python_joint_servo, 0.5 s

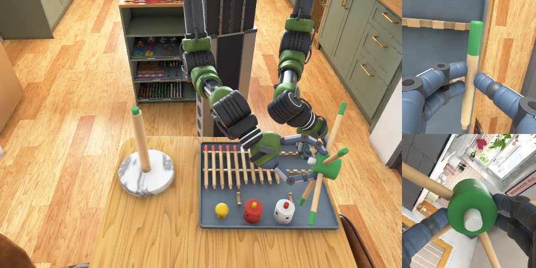R joints 4 14 95 26 -55 -83, 718 -109 1214, 60 79 -7, -53 46 72, 42, tips 0 -28 144, 12 32 147, -12 31 147. L joints -34 21 73 -56 -106 -85, 548 52 1017, 8 26 -96, 30 91 27, 5, tips 0 13 145, 12 -9 145, -12 -10 145. Torso joints 816. Base. Camera 1083 -509 1762, -68 23 -69, 31 95 0
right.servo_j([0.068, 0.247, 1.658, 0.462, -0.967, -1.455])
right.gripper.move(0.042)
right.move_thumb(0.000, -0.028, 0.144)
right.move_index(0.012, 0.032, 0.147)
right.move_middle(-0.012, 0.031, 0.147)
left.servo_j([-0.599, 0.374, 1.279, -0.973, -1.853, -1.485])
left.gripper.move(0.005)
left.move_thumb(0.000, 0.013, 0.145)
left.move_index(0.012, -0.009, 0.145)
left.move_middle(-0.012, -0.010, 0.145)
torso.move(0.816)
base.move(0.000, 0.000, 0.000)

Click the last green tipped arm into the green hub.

right.servo_j([0.068, 0.246, 1.659, 0.463, -0.965, -1.456])
right.gripper.move(0.027)
right.move_thumb(0.000, 0.002, 0.131)
right.move_index(0.012, 0.007, 0.140)
right.move_middle(-0.012, 0.007, 0.140)
left.servo_j([-0.269, 0.488, 1.479, -0.055, -1.729, -1.867])
left.gripper.move(0.000)
left.move_thumb(0.000, -0.016, 0.129)
left.move_index(0.012, 0.012, 0.134)
left.move_middle(-0.012, 0.012, 0.134)
